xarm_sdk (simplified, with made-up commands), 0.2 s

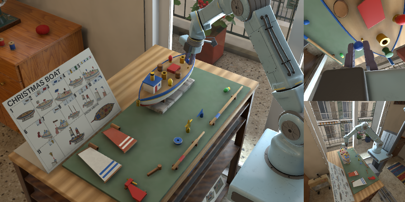R 584 -219 172, 12 9 -99, 93 -37 8, 18. Base. Camera -31 942 1054, 44 -62 -65, -82 -57 0
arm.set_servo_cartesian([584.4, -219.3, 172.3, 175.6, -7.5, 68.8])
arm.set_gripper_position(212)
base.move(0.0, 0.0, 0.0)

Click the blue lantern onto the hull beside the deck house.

arm.set_servo_cartesian([610.7, -185.5, 172.9, 174.7, -15.6, 59.0])
arm.set_gripper_position(104)
